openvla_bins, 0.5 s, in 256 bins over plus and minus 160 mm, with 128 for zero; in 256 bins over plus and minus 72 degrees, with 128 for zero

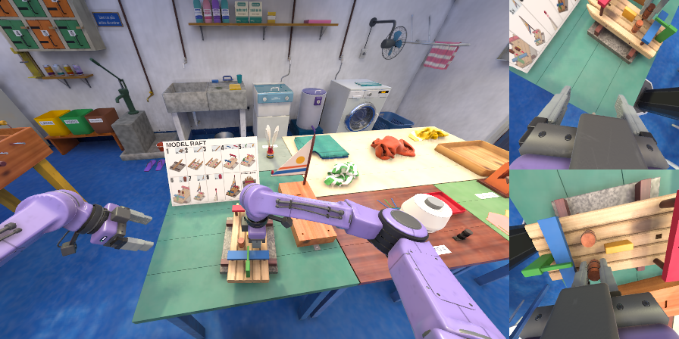R 6 239 573, 0 77 63, 0 -63 77, 23. L -326 189 510, 48 49 73, 46 57 -68, 84. Base. Head -2 39. Camera 654, 0 -77 -63

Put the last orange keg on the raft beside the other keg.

128 135 134 128 128 128 0 128 128 128 128 128 128 229 128 128 128 128 128
